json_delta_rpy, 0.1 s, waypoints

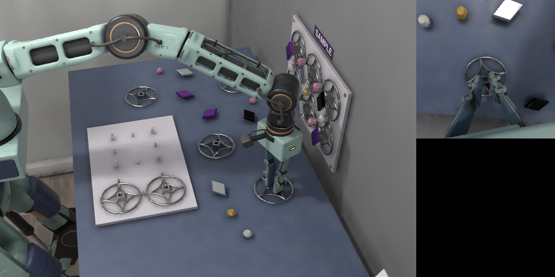R 688 -173 28, 0 0 -100, -37 93 0, 18. Base. Camera 339 -1037 1010, 15 73 -67, 98 -22 -1

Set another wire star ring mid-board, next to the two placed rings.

{"arm": {"position": {"x": -7.3, "y": 4.6, "z": 36.4}, "rotation": {"roll": 0.2, "pitch": -0.1, "yaw": -0.2}, "grip": 0.09}, "base": {"forward": -0.2, "left": -0.2, "turn_left": 0.0}}
